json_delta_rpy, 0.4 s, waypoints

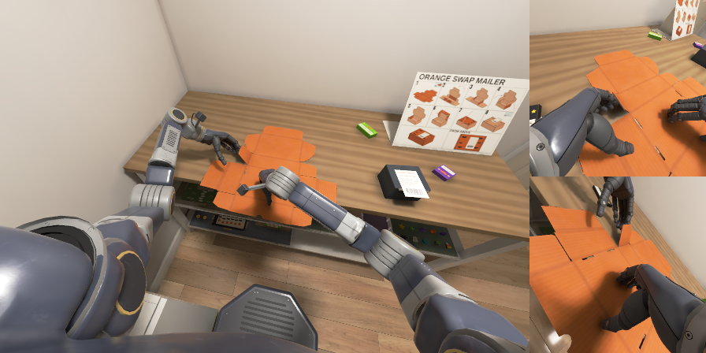R 480 89 17, 0 0 -100, 91 41 0, 79, tips 15 0 125, 21 94 125, 5 94 124, -13 95 122, -28 95 107. L 594 253 57, -37 -59 -72, -92 33 19, 80, tips 15 1 125, 21 -94 125, 4 -94 125, -12 -95 121, -28 -96 107. Base. Head 12 53. Camera 105 18 615, 59 12 -80, 20 -98 0

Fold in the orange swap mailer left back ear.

{"right": {"position": {"x": -0.3, "y": -3.2, "z": -6.4}, "rotation": {"roll": -0.5, "pitch": 0.9, "yaw": -0.3}, "grip": 0.84, "thumb": {"thumb_x": 0.0, "thumb_y": -1.0, "thumb_z": 0.0}, "index": {"index_x": 0.0, "index_y": 1.0, "index_z": 0.0}, "middle": {"middle_x": -2.0, "middle_y": 0.4, "middle_z": 1.1}, "ring": {"ring_x": 0.0, "ring_y": 0.4, "ring_z": 0.0}, "little": {"little_x": -0.2, "little_y": 1.9, "little_z": -1.0}}, "left": {"position": {"x": 0.2, "y": -43.6, "z": 1.3}, "rotation": {"roll": 15.0, "pitch": -7.6, "yaw": -9.0}, "thumb": {"thumb_x": 0.2, "thumb_y": -0.6, "thumb_z": -0.1}, "index": {"index_x": 0.5, "index_y": 0.3, "index_z": 0.6}, "ring": {"ring_x": 0.0, "ring_y": 0.2, "ring_z": 0.0}, "little": {"little_x": 0.3, "little_y": -0.2, "little_z": -0.2}}}
